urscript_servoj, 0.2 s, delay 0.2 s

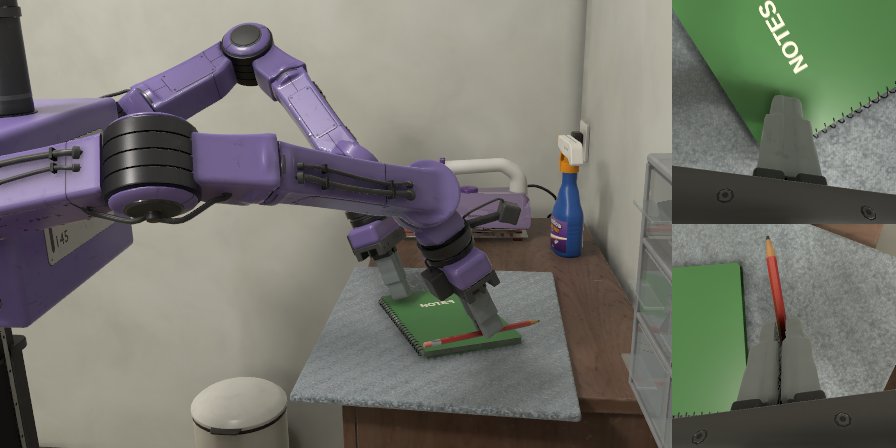R joints 105 8 57 59 97 55 3, 693 -18 76, 39 22 -89, 48 -88 0, 6. L joints 124 36 39 106 81 46 33, 564 173 42, 36 -12 -92, -31 -95 0, 0. Torso joints 730. Camera 643 -947 499, -15 94 -29, 99 15 -4
servoj([1.8361, 0.1377, 0.9937, 1.0347, 1.6940, 0.9611, 0.0610]) # right
rq_move(238) # right
servoj([2.1713, 0.6369, 0.6838, 1.8496, 1.4215, 0.8110, 0.5692]) # left
rq_move(255) # left
set_torso([0.730])

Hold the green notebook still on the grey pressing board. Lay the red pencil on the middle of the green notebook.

servoj([1.7724, 0.0732, 1.1020, 0.9731, 1.7580, 0.9978, -0.2985]) # right
rq_move(255) # right
servoj([2.1642, 0.6350, 0.6833, 1.8456, 1.4226, 0.8083, 0.5691]) # left
